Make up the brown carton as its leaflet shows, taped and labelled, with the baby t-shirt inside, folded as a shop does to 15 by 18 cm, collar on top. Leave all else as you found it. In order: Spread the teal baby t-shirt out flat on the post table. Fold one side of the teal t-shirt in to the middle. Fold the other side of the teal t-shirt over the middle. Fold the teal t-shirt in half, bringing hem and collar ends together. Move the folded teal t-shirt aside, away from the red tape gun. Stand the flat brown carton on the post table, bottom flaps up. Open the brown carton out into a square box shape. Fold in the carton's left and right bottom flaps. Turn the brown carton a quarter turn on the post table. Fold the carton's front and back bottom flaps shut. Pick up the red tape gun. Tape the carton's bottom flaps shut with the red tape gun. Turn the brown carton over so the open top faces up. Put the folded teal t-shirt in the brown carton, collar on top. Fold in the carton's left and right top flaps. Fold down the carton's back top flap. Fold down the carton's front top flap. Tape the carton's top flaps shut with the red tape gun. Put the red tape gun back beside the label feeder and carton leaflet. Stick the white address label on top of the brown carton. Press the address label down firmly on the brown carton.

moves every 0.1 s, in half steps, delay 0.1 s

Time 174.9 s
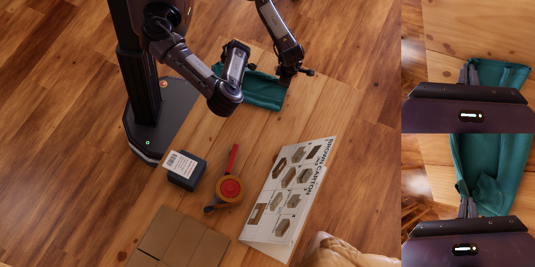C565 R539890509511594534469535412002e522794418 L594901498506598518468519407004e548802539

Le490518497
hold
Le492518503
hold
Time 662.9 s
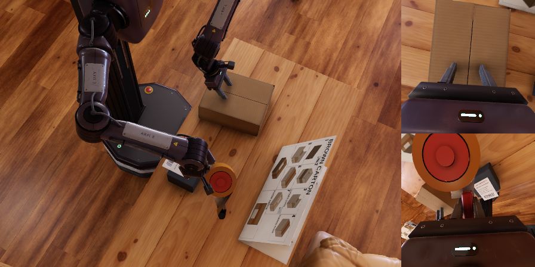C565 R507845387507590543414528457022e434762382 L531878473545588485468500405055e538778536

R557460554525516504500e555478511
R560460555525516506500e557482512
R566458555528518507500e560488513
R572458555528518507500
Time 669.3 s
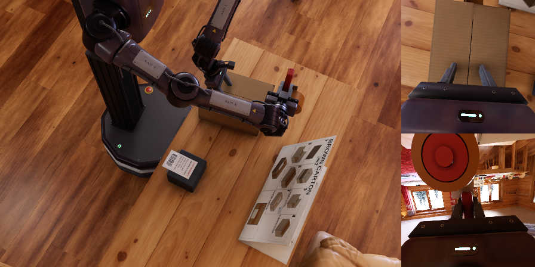C565 R583840459532526591406499533022e489788421 L531878473545588484468500405055e537778535

R488480508
R488480508
R486478509
R486478509
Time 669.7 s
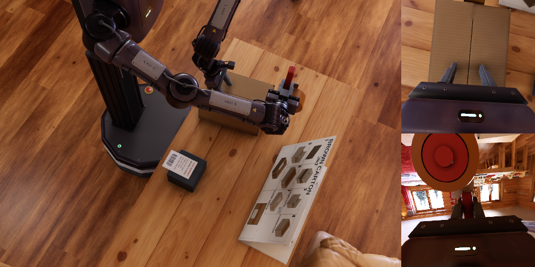C565 R583836459532526591406499533022e488786420 L531878473545588484468500405055e537778535

R488480508
R488482508
R486482509
R484482510505500507500
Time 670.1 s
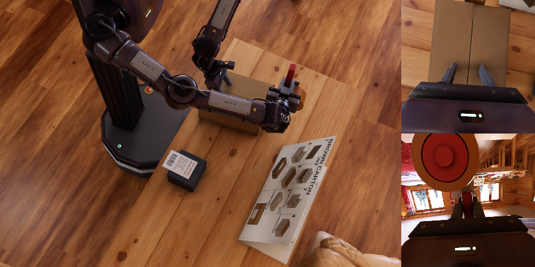C565 R583833459531526591406499533022e488786418 L531878473545588484468500405055e537778535

R482486510504500505500
R484490508
R484492508501498504500
R482496510
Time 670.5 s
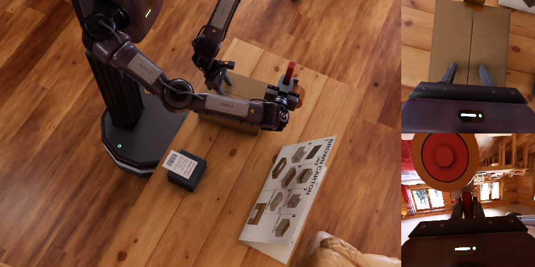C565 R581830460532525591406498533022e486787416 L531878473545588484468500405055e537778535

R482500508
R484500508
R489502506
hold
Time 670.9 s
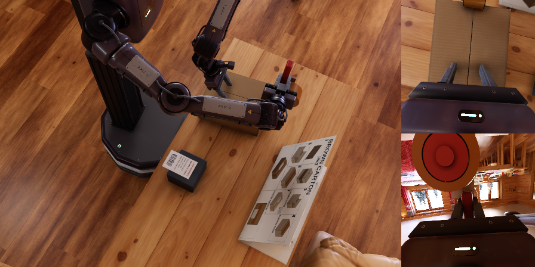C565 R579830461530525592405496532022e484788414 L531878473546588484468500405055e538778535

hold
R493502505
R486504507
R481504507499500498500
R479504507
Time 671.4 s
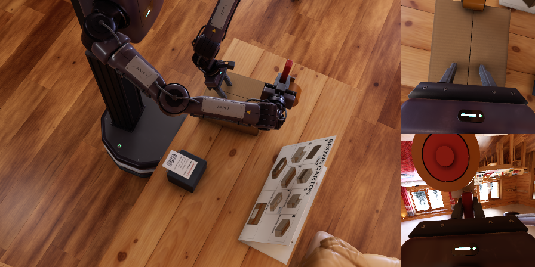C565 R578830462530525592405496532022e481790412 L531878473546588484468500405055e537778535

R480506509499500496500
R480506509
R479506507
R482506508499500498500
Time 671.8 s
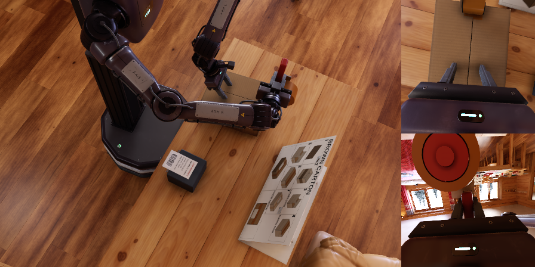C565 R575830463531525592405498532022e478792409 L531878473546588484468500405055e538778535

R482506508
R480508509497500499500
R479506507
R479506507499500498500
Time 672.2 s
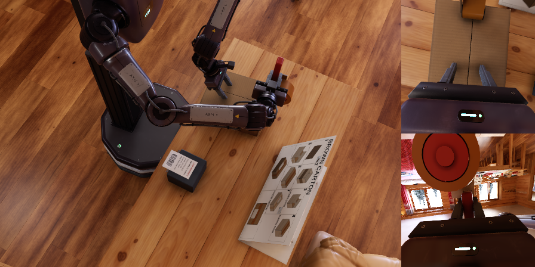C565 R571830464531526591405499532022e472796406 L531878473546588484468500405055e538778535

R486506507
R491508505
hold
R497508503
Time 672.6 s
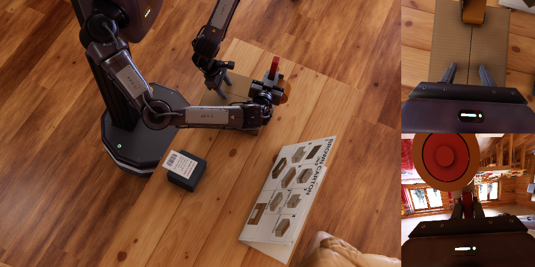C565 R569830464531525592405500532022e471797405 L531878473546588484468500405055e538778535

hold
R493508505
R486508507497500499500
R482506508
R479508507499500498500
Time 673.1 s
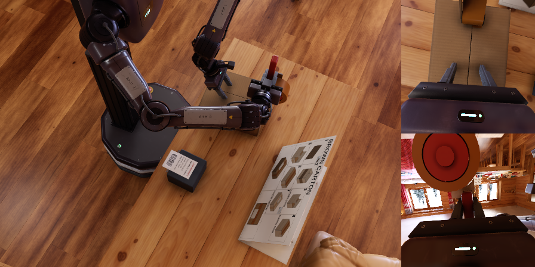C565 R567830465531526591405500532022e468798404 L531878473546588484468500405055e538778535

R479506507
R480506509499500498500
R480508509
R480508509499500498500
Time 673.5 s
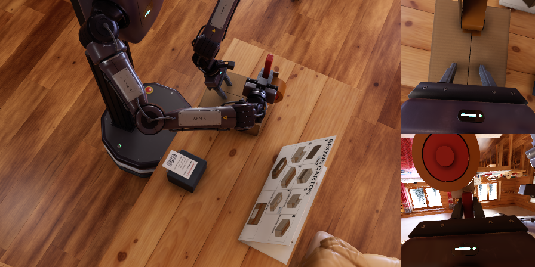C565 R563829466532525591405502533022e464801402 L531878473546588484468500405055e538778535

R480508509
R482508508497500499500
R482508508
R480508509499500498500
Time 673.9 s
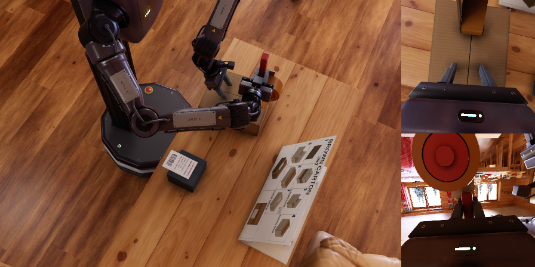C565 R560829468532525591405503533022e461802401 L531878473546588484468500405055e538778535

R483508506
hold
R495508504
R497508503498500501500
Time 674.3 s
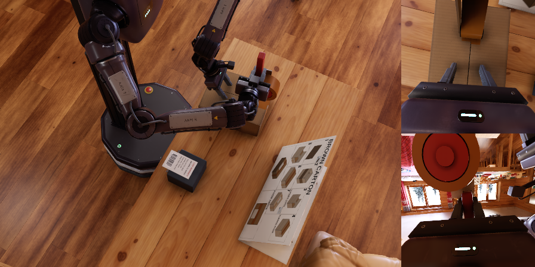C565 R558829468533525591406504533022e459803401 L531878473546588484468500405055e538778535

R497508503
hold
L496510506
L496508506
L494504508
L494500508
L496494508
L498488507
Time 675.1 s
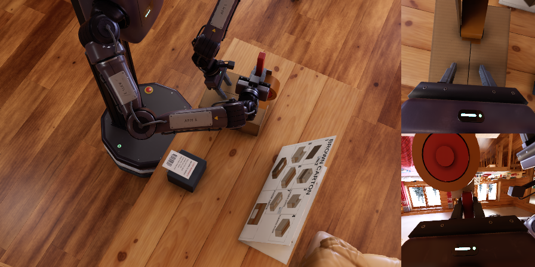C565 R558829468532525591406504533022e459803401 L531878473545588485467500405055e538778536

L500484506
L500486506
L500488506
L499488504
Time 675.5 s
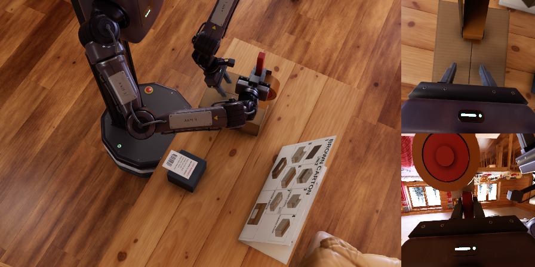C565 R558829468533525591406504533022e458803401 L531875474545588485467500405055e538776537

L500490506
L501494510498498501500
L503496514499494503504
L505496520498490505500
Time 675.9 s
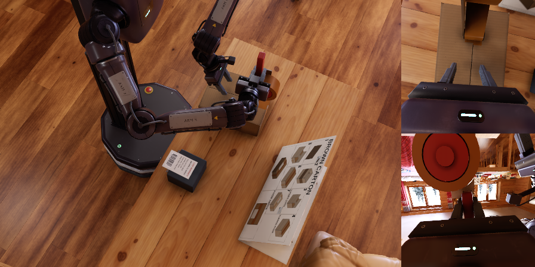C565 R558829468533525591406504533022e458803401 L531874476544588485468499405055e539776539

L508498523496488508506
L512498528495484510500e513492538
L511498532494480513507e513492544
L512498534493478515500
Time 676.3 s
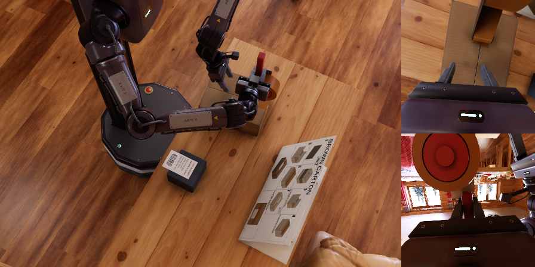C565 R558829468533525591406504533022e458803401 L533873481540591487479495402063e541774547

L514498533493476515500
L512498534493474515500
L511498532491474518504
L511500530491474518500
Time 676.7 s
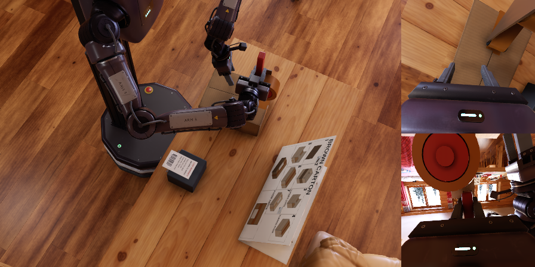C565 R558829468533525591406504533022e458803400 L536873487532594488496488401063e543774555

L509500526493474517500
L505500521493474517500
L503500516493476515504
L501500508493476515500
